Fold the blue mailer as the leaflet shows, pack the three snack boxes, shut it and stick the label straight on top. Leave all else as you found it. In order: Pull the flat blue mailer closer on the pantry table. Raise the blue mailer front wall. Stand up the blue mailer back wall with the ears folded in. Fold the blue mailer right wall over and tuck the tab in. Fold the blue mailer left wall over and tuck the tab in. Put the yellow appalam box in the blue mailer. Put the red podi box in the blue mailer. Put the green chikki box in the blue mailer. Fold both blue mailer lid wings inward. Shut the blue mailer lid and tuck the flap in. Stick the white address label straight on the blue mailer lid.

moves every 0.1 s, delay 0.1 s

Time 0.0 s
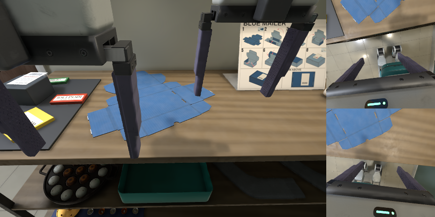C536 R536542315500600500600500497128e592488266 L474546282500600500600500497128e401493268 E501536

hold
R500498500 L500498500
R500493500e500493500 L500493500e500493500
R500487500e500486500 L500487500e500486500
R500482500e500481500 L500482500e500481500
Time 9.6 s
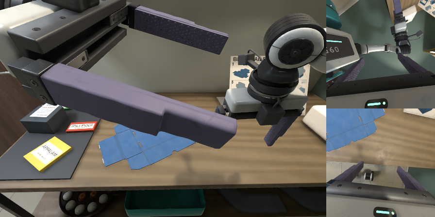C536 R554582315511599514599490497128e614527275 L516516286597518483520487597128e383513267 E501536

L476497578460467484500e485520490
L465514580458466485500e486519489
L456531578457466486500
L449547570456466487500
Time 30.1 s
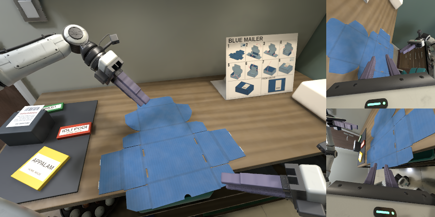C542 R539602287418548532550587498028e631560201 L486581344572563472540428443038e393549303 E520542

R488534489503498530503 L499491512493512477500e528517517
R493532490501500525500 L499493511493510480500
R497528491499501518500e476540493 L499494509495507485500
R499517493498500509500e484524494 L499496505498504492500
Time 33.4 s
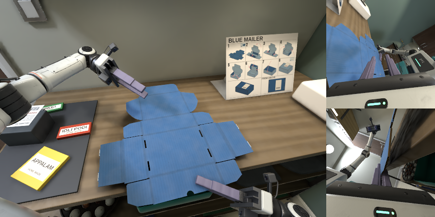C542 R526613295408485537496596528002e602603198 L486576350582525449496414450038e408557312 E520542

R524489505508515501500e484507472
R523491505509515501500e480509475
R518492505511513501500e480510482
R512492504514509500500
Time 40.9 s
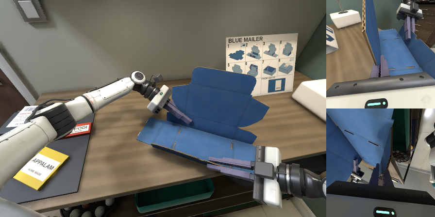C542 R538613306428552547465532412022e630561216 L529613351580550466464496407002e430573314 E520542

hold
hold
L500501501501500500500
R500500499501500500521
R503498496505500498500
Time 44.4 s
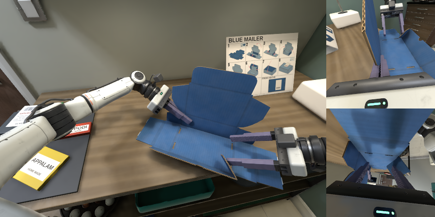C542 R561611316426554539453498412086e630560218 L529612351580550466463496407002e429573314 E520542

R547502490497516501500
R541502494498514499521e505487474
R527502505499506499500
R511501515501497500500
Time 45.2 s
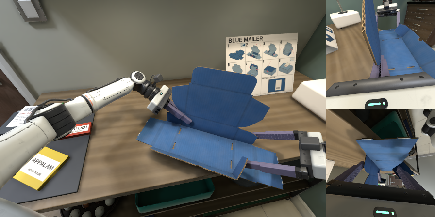C542 R572612319429554544445495417127e630559216 L529613351580550466464496407002e429573314 E520542

R479499491498492501460
R472499501498484501460 L501498500501500502500
R469497507499485501500 L507484500505499511500
R471494507499490502500 L514468498509498520500
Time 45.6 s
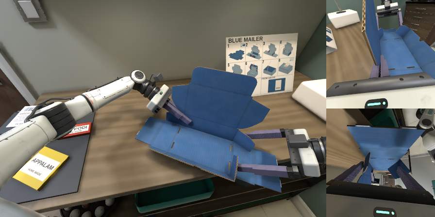C542 R564612317424555534456493411127e629560220 L528611350578552465462495408002e430573314 E520542

R477492501500492502500 L520464494511497523500
R490494497500494501479 L519471501512494523500
R492496494499493501500 L522475501512493523500
R492497493498493499500 L529473497513494523500e541454506
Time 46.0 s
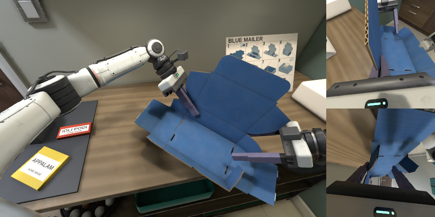C542 R561608320420552532460494409088e627561225 L534594347554579471460493409005e440553321 E520542

R492497492498491497500 L533477493515494525500e552453501
R491495492 L535483490515495525500e560457493
R485496495e497491520 L527495491513496519500
R478495498 L518506493
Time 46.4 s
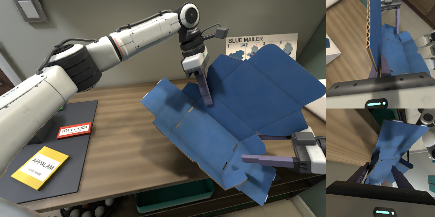C542 R567607317419547534458493409084e628562221 L542583346536591478463492408006e454539321 E520542

hold
R477495500 L512513496509497508500
hold
R479495500498488491532 L512513495
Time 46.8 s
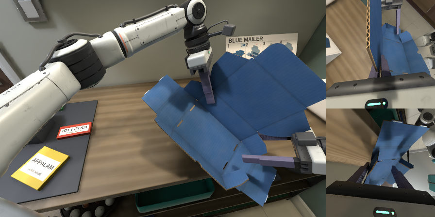C542 R567607317418547534458492410084e628561221 L542582346535591479464492407006e457537321 E520542

R484492501 L510512496
R492487503497489491537 L508512497508498506500
R502483507 L503512498507498503500
R511482507498491491507 L496514501506499501500
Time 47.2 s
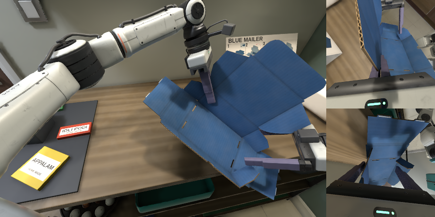C542 R568605318418548531461492408122e628561223 L543582346537590479465493407003e456538321 E520542

R516482505499493493500 L487519505504500499500
R518484503 L481524507502501497500
R516489500 L480525508500500494500
R516492499 L483526507498500492500
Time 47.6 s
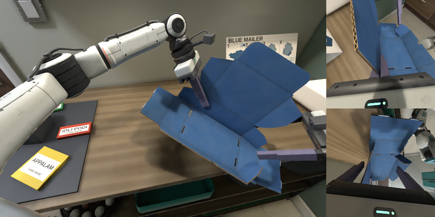C542 R575598319419553526466493406122e628557227 L538588347548585478465496407002e446545322 E520542

R514493498 L486528506498500491500
R512493498 L488528505497500490500
R509494498 L490527504497500490500
R506496498 L492526503497500491500
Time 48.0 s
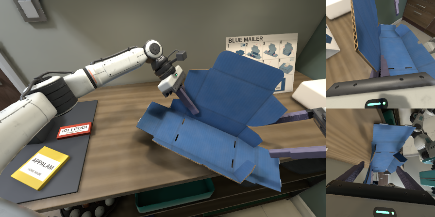C542 R580595318420554525467493406122e628555227 L532600349563573472464496407002e434557320 E520542

R504498499 L493524503497499491500
R503498500 L494522503497499491500e492517493
L496518502498500492500
L498514502499500494500
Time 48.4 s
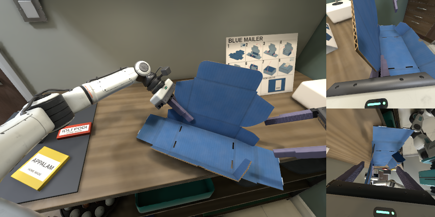C542 R582594318420554525467493406122e628554227 L529611351574559468464496407002e429569316 E520542

L499508501
hold
hold
R501514497501507500500
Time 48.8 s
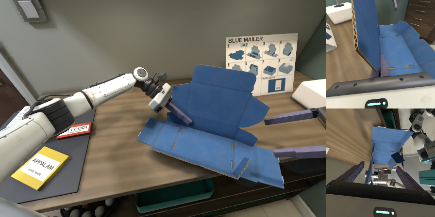C542 R582594318420554524467493406122e628555227 L529613351575558468464496407002e429570315 E520542

R503527495502513500503
R503531495502513500500 L501500500
R501528498501510499500e503504482
R493526501500506499500e501503493 L500501500500499500500
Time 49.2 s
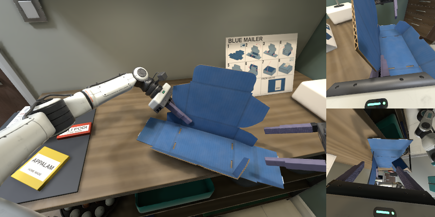C542 R583605317425554538452495412125e630557217 L529613351575558468464496407002e429570315 E520542

R486521504500503500500
R480512506500499500500
R479503506499497501472
R481500497499499500500
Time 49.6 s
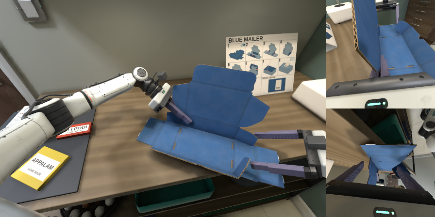C542 R575612319425554539450495413125e629560219 L529612351576558469464496407002e429570315 E520542

R485500487499502500460
R488499487499501500460
R490500492500498501468
R494500497500498501500
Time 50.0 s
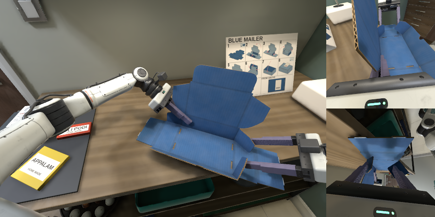C542 R569611314426554540450494414085e630559215 L529612350575558468463496407002e429570315 E520542

hold
hold
hold
R499500500
hold
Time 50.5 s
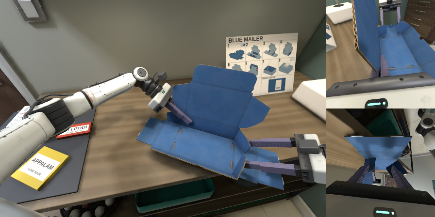C542 R569611314425554539450494413082e630559215 L529612351575558468464496407002e429570315 E520542

hold
hold
R488500505499494500500
R477499509498489500500 L502497501501499501500
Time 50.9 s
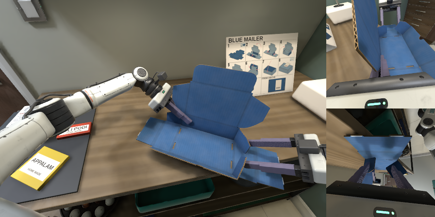C542 R567611315424554536453493412082e630560218 L529612351575558468464496407002e429570316 E520542

R474497511499490500500 L506483499505499510500
R477494509500494500500 L512468496508500520500
R486493504500496500500 L516464493510500524500
R496494501500497500500 L517469493509500523500e532454512
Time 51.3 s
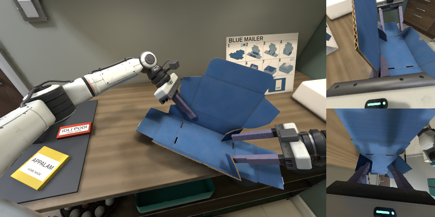C542 R558609318421554527463493407082e627561227 L532603350563573473465496407002e431562319 E520542

R501495500500498500500 L518473493509500522500
R505494499501498500500 L520473492509500522500
R509494497501498500500 L523474491509500523500
R511495497 L523477491509500521500
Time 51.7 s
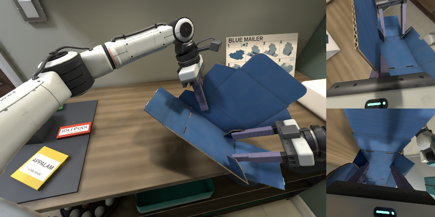C542 R560607317420554524467493406082e627560228 L542589346531594485466496406002e456539321 E520542

R508497498500499500500 L515487494506499513500
L505497498503499505500
hold
hold
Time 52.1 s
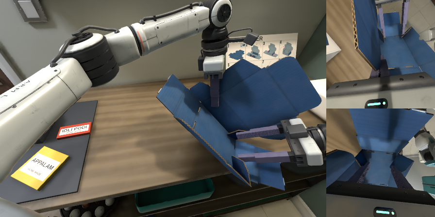C542 R562606317419554524468493406082e627560227 L546585344521597489466497406002e466534318 E520542

hold
R512507495501501498497e503497494 L488512505498500491500
R524512490501501496490e505496488 L477524509494500481500
R526508490502501496500e506495484 L473529511492500479500
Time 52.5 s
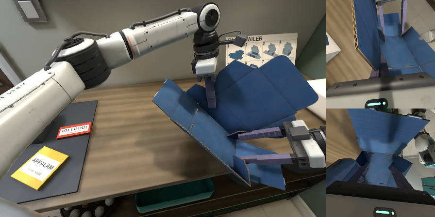C542 R565608316421556525467495406082e627559226 L542588346531594486466497406002e460537320 E520542

R524502490503501497500 L478528508493500481500
R524499489502502497510 L483527506494500482500
R524497487501502498500 L485527506494500483500
R525492482501501498500 L488528505494500483500
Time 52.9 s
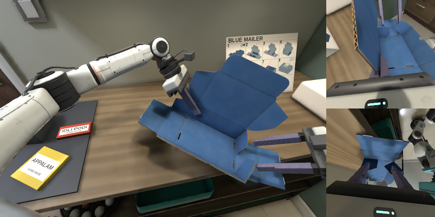C542 R578608310424559529464500407074e631556216 L533602349561575474465496406002e434558320 E520542

R528487476500500498508 L490528504494500484500e483529489
R529486470499500498500 L493523503496500487500
R527490466499499498495 L495517503498500491500
R524505462499499498500 L498510502499500496500
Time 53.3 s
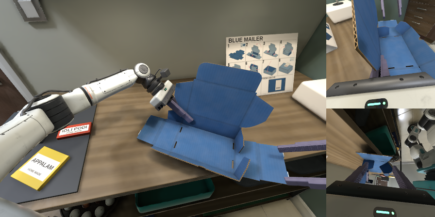C542 R589604299426561529464501407090e632553207 L530611351574559469464496407002e429568316 E520542

R520521462499500498500 L499503501500500499500
R510530475499500498500 L499499500500500496500
R497530492 L498498501498500493500
R484524504499499499500 L498499501
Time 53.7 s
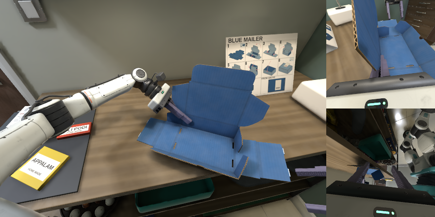C542 R594614286428564528464501407084e632551196 L529612351578553468464496407002e428572315 E520542

R477514509
R479497508499500499500 L501502499501500501500
R485481507500500497500 L502502499502500503500
R490477511506499491500 L504502499501498503500
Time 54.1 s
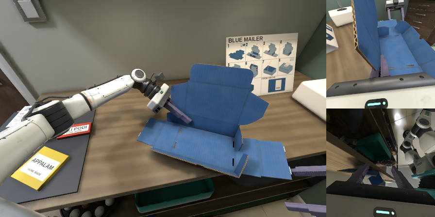C542 R586615289429565527465500406084e632553198 L529612351578554468464496407002e428572315 E520542

R491481516513497486500 L506501500501496503500
R492486517514497485500 L507500500501495502500
R494491515513499486500 L507500500501494500500
R494495514512501486500 L507501500501494500500
